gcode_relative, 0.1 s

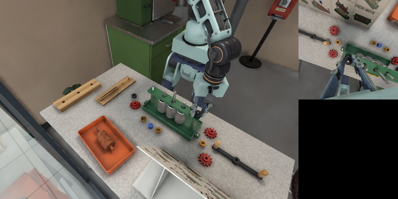R 409 216 154, 0 0 -100, 56 -83 0, 28. Base. Camera 857 280 671, -55 -38 -75, -60 80 2

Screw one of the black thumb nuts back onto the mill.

G91 G1 X0.0 Y0.0 Z0.0 A0.3 B-0.2 C-12.4 S21.6
